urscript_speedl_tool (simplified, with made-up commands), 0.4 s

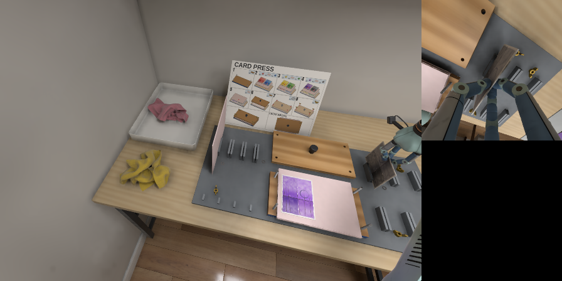R 656 609 391, 0 100 0, 97 0 -22, 0, tips 0 -9 146, 6 4 146, -6 4 146. Base. Camera 738, 0 79 61, 100 0 0

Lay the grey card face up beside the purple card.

speedl(in_tool([-0.090, -0.081, -0.134, 0.28, 0.02, 0.00]), a=5)
rq_move(255)
set_thumb([0.000, 0.000, 0.000])
set_index([-0.003, 0.000, -0.001])
set_middle([0.000, 0.000, 0.000])
set_base([0.000, 0.000, 0.000])
